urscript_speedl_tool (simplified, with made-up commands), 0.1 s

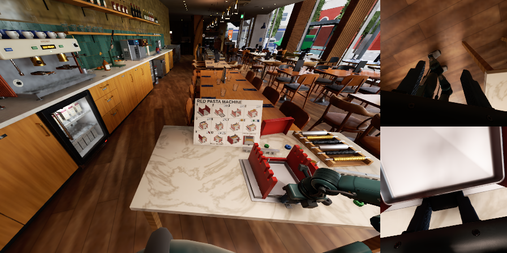R 419 563 256, 3 98 18, 100 -1 -7, 40. L -459 325 59, 1 100 0, 41 -1 91, 61. Base. Head -11 35. Camera 586, 0 58 82, 100 0 0

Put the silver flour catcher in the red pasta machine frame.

right: speedl(in_tool([-0.009, -0.009, -0.012, 0.00, 0.00, 0.00]), a=5)
right: rq_move(185)
left: speedl(in_tool([0.000, 0.000, 0.000, 0.00, 0.00, 0.00]), a=5)
left: rq_move(113)
set_base([0.000, 0.000, 0.00])
set_head([0.00, 0.00])
